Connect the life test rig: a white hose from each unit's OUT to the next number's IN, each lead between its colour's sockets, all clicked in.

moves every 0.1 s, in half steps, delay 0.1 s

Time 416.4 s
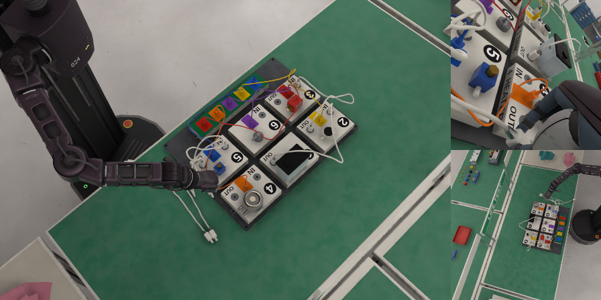C564 R468842391501600497593500537004t511526605i515549606m505537553r492535548l482534543e383784386

R495438528550506517500
R492446524543506514500
R493456519534504511500
R496476512519502507500
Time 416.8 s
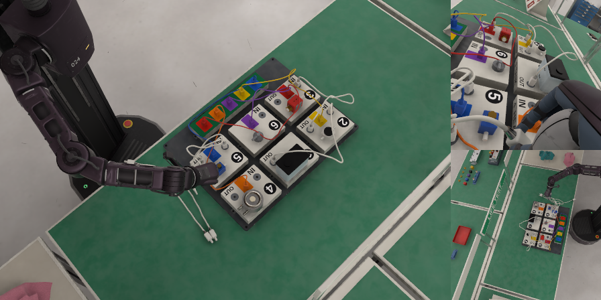C564 R467829397490595530595500532004t511526605i515549606m505537553r492535548l482534543e386782388

hold
R501498504
Rm500501499r499501499l500501499
B501500501
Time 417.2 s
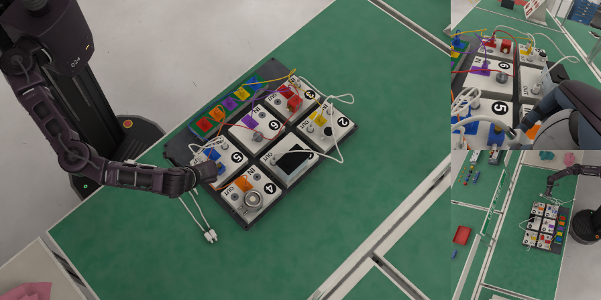C564 R467827398488593535595500532004t511526605i515549606m505537553r492535548l482534543e387782388

B504498508
B511495521
Rt504515496r500501500 B520491536
B528488549
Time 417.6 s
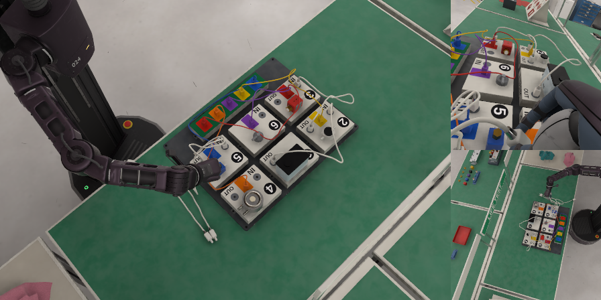C564 R470827400487593535594500535005t511526605i515549606m505538553r491535547l482535543e391782388

B534485560
B538484568
B540483573
B540483574
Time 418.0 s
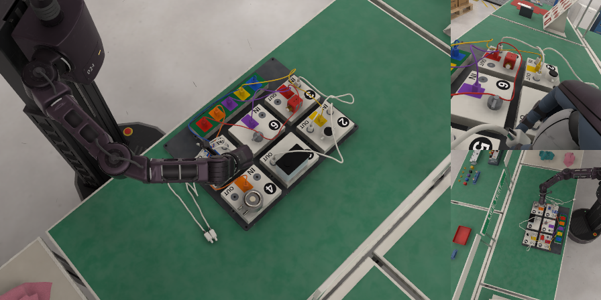C564 R498827412481593532585500552005t510526605i515549606m505538553r491536547l482535542e427782386

B539484570
B536485564
R495496503 B532487558
B525489547
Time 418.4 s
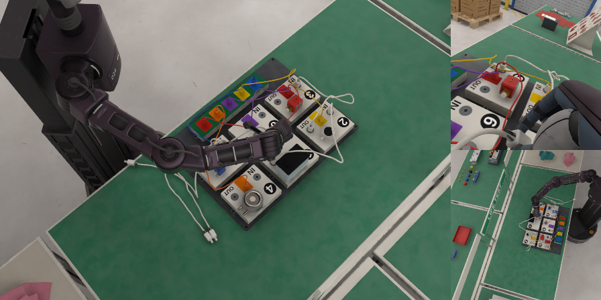C564 R521828430475593528574500567005t510526605i515549606m505538553r491536547l482535542e451782389

Rt507515495i501486495 B518492533
B510495518
hold
hold
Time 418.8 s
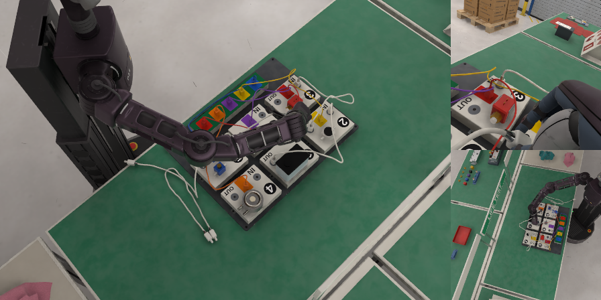C564 R533828442472593525567500575005t510525605i514548606m505538553r491536547l482535542e467782394

hold
hold
hold
hold
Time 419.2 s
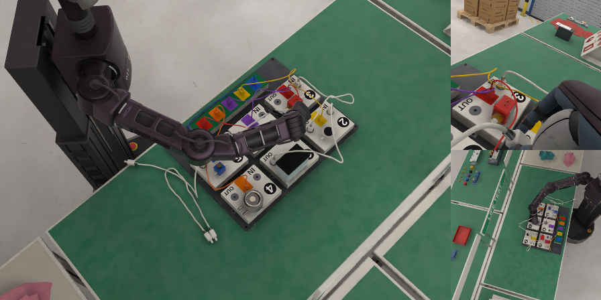C564 R532827442472593525567500574005t511525605i514548606m505538553r491536547l482535542e467782394

hold
hold
R480502521507504510500
R464508539516510523500
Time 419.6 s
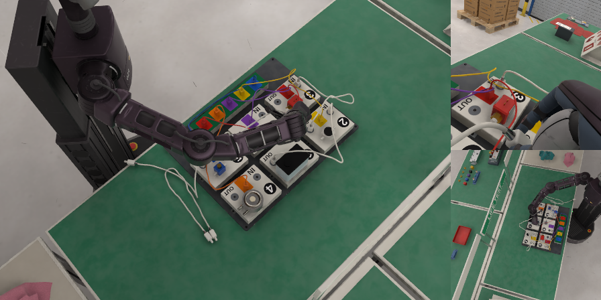C564 R532827442472593525567500574005t511525605i514548606m505538553r491536547l482535542e467783394

R449514556522514533500
R442518564527514537500
R440528562527514537500
R445542559523514535500
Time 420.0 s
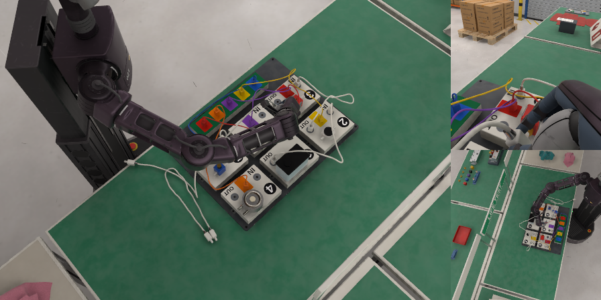C564 R521831454454577543573505568005t512525605i514549606m505538553r491536547l482535542e464790392

R458558545515510522500
R471570532e489538512
R482566520
R489552512500500500500t503515496
